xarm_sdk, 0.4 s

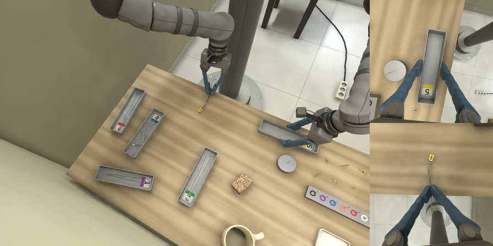R 394 -235 15, 31 -16 -94, -46 -89 0, 0. L 632 -3 24, -20 -29 -93, -82 57 0, 49. Camera 874 -354 772, -43 0 -90, 14 99 -7
right.set_servo_cartesian([394.4, -235.2, 15.1, -179.9, -20.2, -27.3])
right.set_gripper_position(0)
left.set_servo_cartesian([632.5, -3.2, 24.2, 180.0, -21.0, -124.9])
left.set_gripper_position(333)

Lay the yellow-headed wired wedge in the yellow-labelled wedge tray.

right.set_servo_cartesian([392.8, -234.5, 21.3, -179.9, -20.0, -27.3])
right.set_gripper_position(274)
left.set_servo_cartesian([632.5, -3.2, 24.6, 180.0, -21.0, -124.9])
left.set_gripper_position(270)
